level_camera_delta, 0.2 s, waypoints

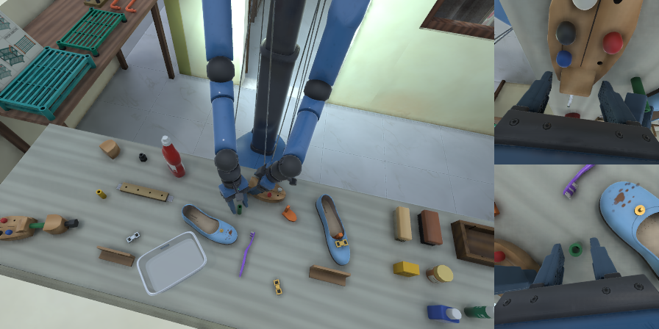R 13 924 358, 20 91 -35, -86 0 -51, 42. L 76 924 458, -45 88 15, -33 0 -95, 72. Base. Camera 980, 4 86 51, 100 -5 0

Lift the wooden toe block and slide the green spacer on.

R500501500500500500500 L499502501500500500500 B500500500
